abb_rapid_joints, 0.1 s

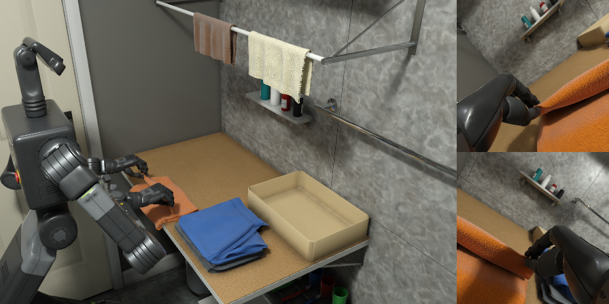R joints 30 35 -88 126 -46 -86 92, 368 -59 875, 63 9 -77, 77 -1 63, 0, tips 16 38 125, 23 53 127, 6 53 127, -13 47 122, -28 49 109. L joints -23 25 -23 132 -42 -40 56, 368 175 876, 63 -1 -78, -78 1 -63, 1, tips 14 -38 124, 20 -53 126, 3 -55 127, -12 -47 121, -27 -49 109. Torso joints 331. Base. Camera -149 -1363 1806, 46 76 -46, 85 -52 -1
T_ROB_R: MoveAbsJ [30.4,34.8,-88.5,125.9,-45.8,-86.1,92.1], vmax, fine, tool0;
T_ROB_R: g_MoveTo 0.0;
T_ROB_R: Set_thumb [16.3,38.3,124.5];
T_ROB_R: Set_index [23.0,53.1,126.5];
T_ROB_R: Set_middle [6.5,52.8,126.9];
T_ROB_R: Set_ring [-12.7,47.0,122.0];
T_ROB_R: Set_little [-27.6,48.6,109.1];
T_ROB_L: MoveAbsJ [-22.7,25.4,-22.5,132.0,-42.1,-39.8,55.6], vmax, fine, tool0;
T_ROB_L: g_MoveTo 1.0;
T_ROB_L: Set_thumb [14.3,-37.7,124.3];
T_ROB_L: Set_index [20.4,-52.9,126.3];
T_ROB_L: Set_middle [3.1,-54.5,126.9];
T_ROB_L: Set_ring [-12.3,-46.7,121.5];
T_ROB_L: Set_little [-27.2,-49.0,109.2];
Set_torso [330.8];
Set_base [0.0,0.0,0.0];

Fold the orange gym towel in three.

T_ROB_R: MoveAbsJ [28.5,34.7,-90.4,123.3,-50.9,-85.5,95.2], vmax, fine, tool0;
T_ROB_R: Set_thumb [19.5,72.1,107.4];
T_ROB_R: Set_index [18.3,30.0,116.1];
T_ROB_R: Set_middle [4.7,40.2,119.6];
T_ROB_R: Set_ring [-12.6,47.7,122.0];
T_ROB_R: Set_little [-27.5,48.5,109.1];
T_ROB_L: MoveAbsJ [-26.5,22.5,-20.9,129.2,-50.3,-33.7,60.9], vmax, fine, tool0;
T_ROB_L: g_MoveTo 0.0;
T_ROB_L: Set_thumb [19.7,-72.4,107.0];
T_ROB_L: Set_index [19.1,-30.6,116.7];
T_ROB_L: Set_middle [5.1,-41.9,120.6];
T_ROB_L: Set_ring [-12.2,-46.6,121.4];
T_ROB_L: Set_little [-27.5,-49.3,109.2];
